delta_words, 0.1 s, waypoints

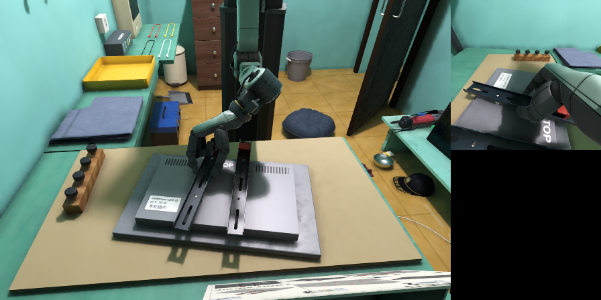R -60 506 555, -14 85 -51, -97 0 25, 18, tips 19 29 148, 20 79 150, 9 54 76, -13 50 68. Base. Camera 595, -1 62 78, 100 1 0

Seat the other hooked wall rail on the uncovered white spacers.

R away 2 ccw 4 close 15t501512497i502489497m500500500r499502499 B500500499
